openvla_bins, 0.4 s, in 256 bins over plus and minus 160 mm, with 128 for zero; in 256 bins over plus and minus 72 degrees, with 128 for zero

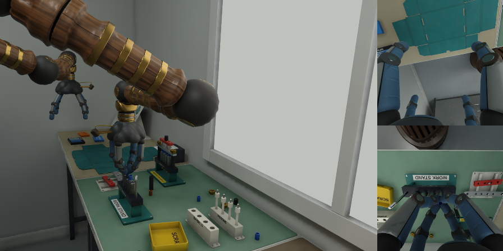R -226 158 1075, -4 98 20, 29 -18 94, 6, tips 0 -13 178, 14 -1 178, 0 13 178, -12 1 177. L -621 -61 1549, -4 98 20, 88 13 -46, 195, tips 0 110 179, 110 0 179, 0 -110 179, -110 0 179. Camera 520, 4 -98 -20

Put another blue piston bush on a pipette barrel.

127 144 131 128 128 128 0 128 128 128 128 130 128 127 127 128 128 128 128 128 128 127 128 128 128 255 128 128 128 128 128 128 128 128 128 128 128 128
